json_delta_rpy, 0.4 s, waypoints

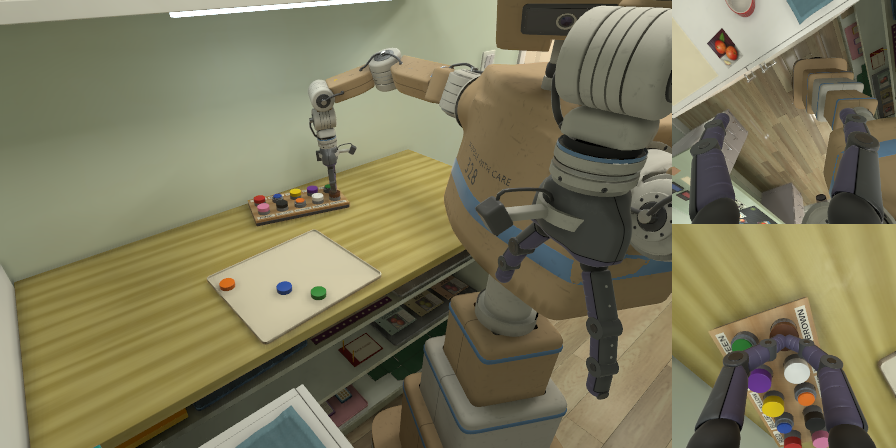R 280 -600 61, -10 1 -100, 18 98 0, 0, tips 0 -5 145, 0 6 146. L 223 342 370, 0 0 -100, 0 -100 0, 126, tips 0 75 146, 0 -74 147. Base. Camera 465 595 661, -13 -84 -52, -98 17 -3

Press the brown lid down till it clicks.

{"right": {"position": {"x": -1.5, "y": 2.0, "z": -12.6}, "rotation": {"roll": 0.5, "pitch": 1.0, "yaw": 0.0}, "grip": 0.01, "thumb": {"thumb_x": 0.0, "thumb_y": 37.2, "thumb_z": -28.8}, "index": {"index_x": 0.0, "index_y": -49.4, "index_z": -46.6}}, "left": {"position": {"x": 0.6, "y": 0.8, "z": -0.3}}, "base": {"forward": 0.2, "left": 0.1, "turn_left": 0.1}}
